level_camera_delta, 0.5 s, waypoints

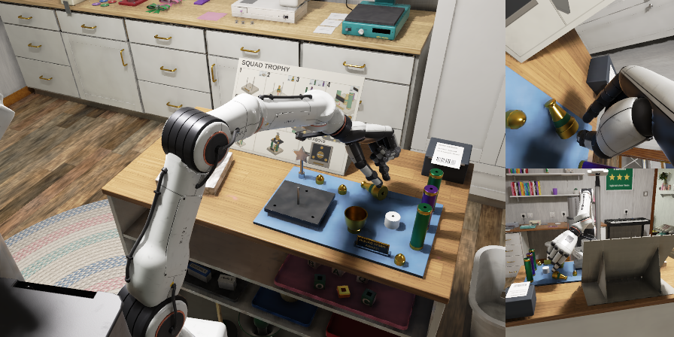R 317 789 1005, 42 82 -40, 70 -1 71, 6, tips 21 46 177, 23 84 180, 9 62 104, -14 58 92, -30 56 83. Base. Camera 1650, -3 59 80, 100 5 0

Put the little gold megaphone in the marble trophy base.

R474511535500519501518t500490500i498515499m500500501r500500501l500500501 B500500500
